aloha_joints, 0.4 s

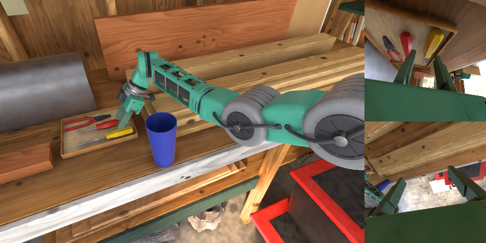R joints -22 70 41 11 123 150 -51, 608 28 1554, 8 13 -99, 22 -97 -11, 104. L joints 35 32 14 45 -2 -97 -78, 459 713 1145, -15 52 -84, -96 -27 0, 42. Torso joints 616. Camera -116 552 1649, 74 -9 -67, -12 -99 0
[0.616, 0.563, 0.250, 0.780, -0.035, -1.687, -1.359, 0.40, -0.377, 1.214, 0.710, 0.185, 2.154, 2.624, -0.884, 1.00, 0.616]

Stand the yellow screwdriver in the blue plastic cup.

[0.603, 0.545, 0.233, 0.773, -0.056, -1.653, -1.337, 0.40, -0.377, 1.215, 0.709, 0.186, 2.154, 2.624, -0.884, 1.00, 0.616]
